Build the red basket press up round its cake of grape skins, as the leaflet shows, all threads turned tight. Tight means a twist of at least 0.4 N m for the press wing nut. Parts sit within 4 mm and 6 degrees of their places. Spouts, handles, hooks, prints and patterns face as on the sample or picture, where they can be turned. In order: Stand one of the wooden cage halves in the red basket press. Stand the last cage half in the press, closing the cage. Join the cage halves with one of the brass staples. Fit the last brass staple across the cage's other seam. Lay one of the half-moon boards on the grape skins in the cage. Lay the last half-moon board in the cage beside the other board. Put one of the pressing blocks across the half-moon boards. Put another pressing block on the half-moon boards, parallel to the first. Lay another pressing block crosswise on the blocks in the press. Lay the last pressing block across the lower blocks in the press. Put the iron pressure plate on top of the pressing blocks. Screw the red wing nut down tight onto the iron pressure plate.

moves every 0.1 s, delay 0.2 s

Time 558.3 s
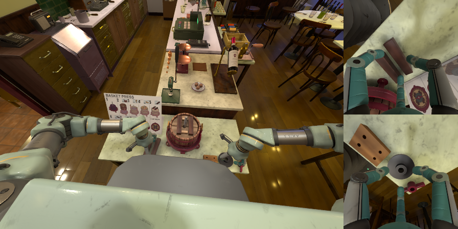C554 R576667302500600500598500522058t500463646i533519646m468519646e629567280 L463673321500600500403500525064t500523646i542476646m458475646e397596306 E505554

L499504499
L499502500
hold
Lm499500501
L500499499
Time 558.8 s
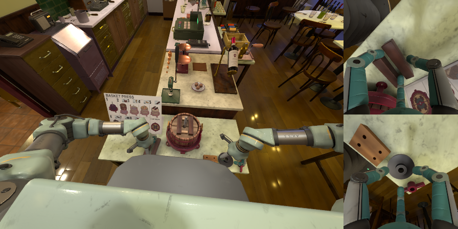C553 R576667302500600500598500522058t500463646i533519646m468519646e629567280 L463676321500600500403500526064t500523646i542476646m458476646e398597305 E505554

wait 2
Lt500491500i495503500m505503499
Lm506503499
hold
Lt500495500
Lt500494499i498502500m503502500
Lt500492499i497503501m504503501
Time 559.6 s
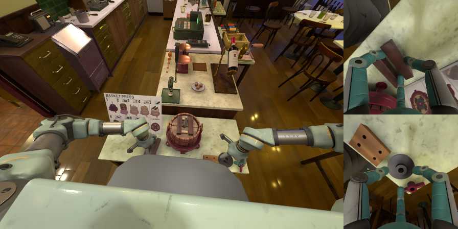C553 R576667302500600500598500522058t500463646i533519646m468519646e629567280 L463676321500600500403500526054t500516647i539478646m461477646e398597305 E505554

Lt500492498i496504501m505504501
Lt500492496i495505500m506505500
Li494506499m506507499
Lt500493494i494507498m506508498
hold
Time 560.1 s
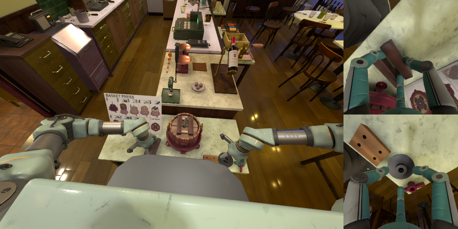C553 R576667302500600500598500522058t500463646i533519646m468519646e629567281 L463676321500600500403500526052t500513647i538477647m462477648e398597305 E505554

hold
hold
hold
L499491499
L499481499
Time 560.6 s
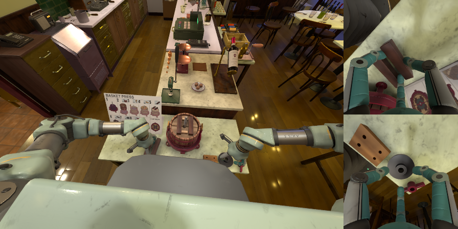C553 R576667302500600500598500522058t500463646i533519646m468519646e629567281 L463676321500600500403500526051t500514646i537478647m463479647e398597305 E505554

L500464500
L500450500
L501438500500501500500
L503432501500503500500
L510431507500508500500e505460525
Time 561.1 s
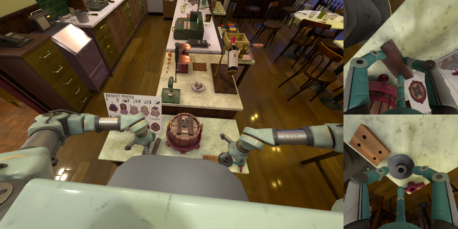C554 R576667302500600500598500522058t500463646i533519646m468519646e629567280 L464662321500600500403500526051t500514646i537478647m463479647e396591308 E505554

L518434513500515500500e515458530
L528441521500523500500
L537449527500530500500
L544457532499536500500
L548462535499539500500
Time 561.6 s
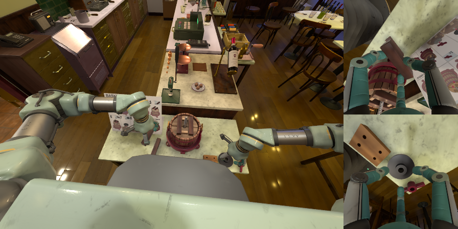C554 R576668302500600500598500522058t500463646i533519646m468519646e629567281 L471638327500600501411500546051t500514646i537478647m463479647e402575320 E505554

L550466537500541500500
L551467537501542500500
L553467535501543500500
L554467532501543500500
L557468525500542499500
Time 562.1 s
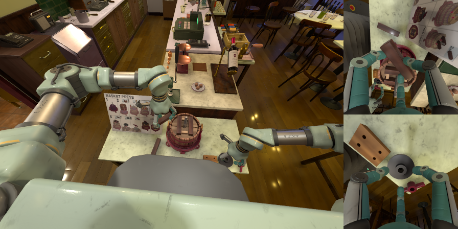C554 R576668302500600500598500522058t500463646i533519646m468519646e629567280 L491624341500600500450500587051t500514646i537478647m463479647e422561331 E505554

L558473516500540499500
L554493506500535499500
L546515498501528500500
L530535495501518500500
L516542495501510500500
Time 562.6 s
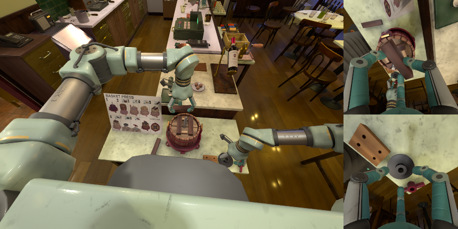C554 R576668302500600500598500522058t500463646i533519646m468519646e628567280 L514618348500600500500500600051t500514646i537478647m463479647e445552335 E505554

L505537497
L500527498
L500515499500500499500
hold
hold
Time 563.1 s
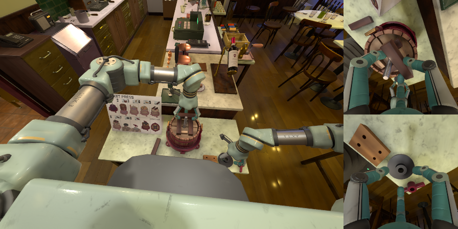C554 R576668302500600500598500522058t500463646i533519646m468519646e629567280 L518631347500600500509500600051t500514646i537478647m463479647e450561334 E505554

hold
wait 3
L498498498
hold
L498498499
hold
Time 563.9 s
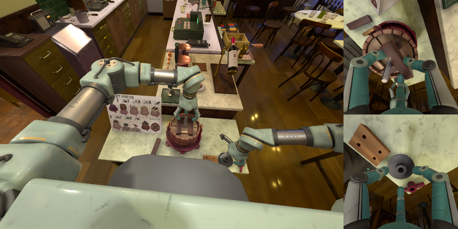C554 R576668302500600500598500522058t500463646i533519646m468519646e628567280 L518632347500600500509500600051t500514646i537478647m463479647e449561334 E505554

hold
L498501498498501501500
L498503496496501501500
L498505495496501501500
L498506495
L498505497
L499504498
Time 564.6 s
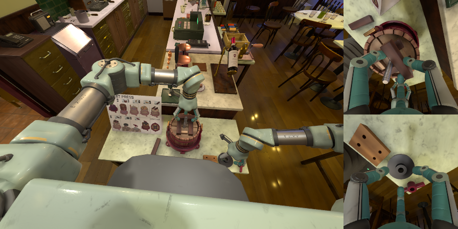C554 R576668302500600500598500522058t500463646i533519646m468519646e628567280 L518633346499600496510504599051t500514646i537478647m463479647e450562334 E505554

L499502499
hold
hold
hold
Lt500507500i508495500m494497500
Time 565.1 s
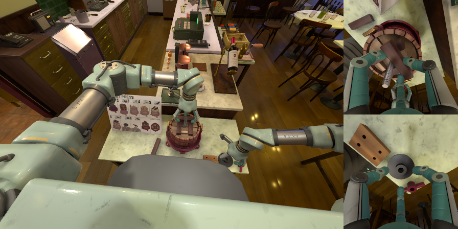C554 R576668302500600500598500522058t500463646i533519646m468519646e628567280 L518635346499600496510504599051t500514646i537478647m463479647e450563334 E505554

Lt500510499i513493499m492495500
Lt500512500i516491499m489494500
Lt500504501i505497500m496497500
Lt500497501i496502500m501500500
Lt500494501i492504501m504502500
Li494504500
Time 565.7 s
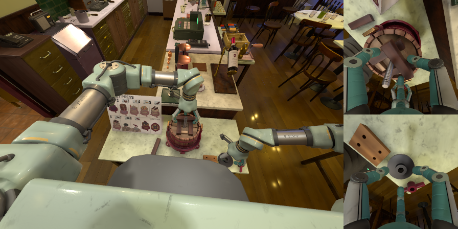C554 R576668302500600500598500522058t500463646i533519646m468519646e628567280 L518635346499600496510504599074t500525646i550471646m454474647e450563334 E505554

hold
hold
hold
L499489499
L499478498
L498459497500499500500
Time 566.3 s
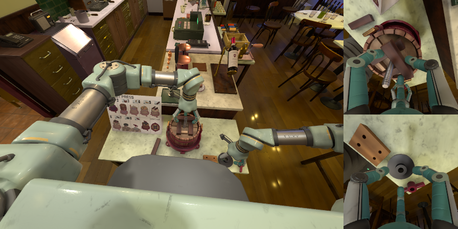C554 R576668302500600500598500522058t500463646i533519646m468519646e628567280 L518635346499600496510504599063t500519647i543476647m457475647e450563334 E505554

L497448492500496500500
L492452478500486500500
L485467464501475501500
L472491458501464501500
L460510460502456501500
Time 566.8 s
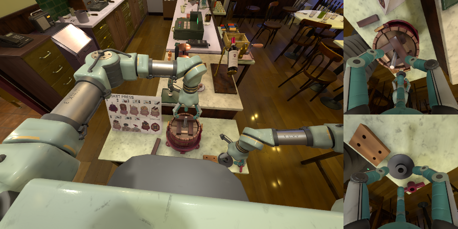C554 R576668302500600500598500522058t500463646i533519646m468519646e628567280 L517620342499600496502504600063t500519647i543476647m457475647e446553335 E505554

L449523467501451501500e451538492
L444528473501449501500
L441530477501449501500
L441532480502450501500
L443539482501453500500
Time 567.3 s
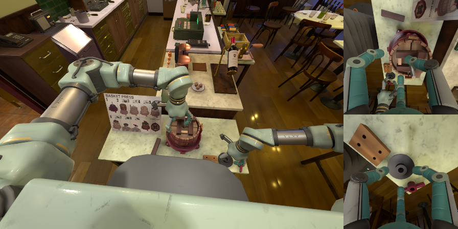C554 R576668302500600500598500522058t500463646i533519646m468519646e629567280 L497626328500600498438501578063t500519647i543476647m457475647e427566332 E505554

L449548484501457500500
L460558487501467500500
L472564491501477500500
L484566494501487500500
L492562497
